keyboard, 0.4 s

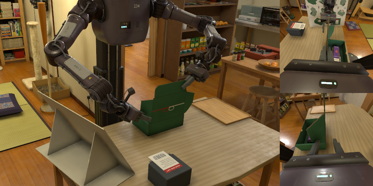R 44 612 1141, 72 50 48, 55 0 -83, 46. L 223 501 1250, -69 58 -43, -54 -2 84, 2. Base. Camera 1494, 1 40 92, 100 -3 0

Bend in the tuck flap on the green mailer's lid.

R> d28 w26 x38 L> d1 x2
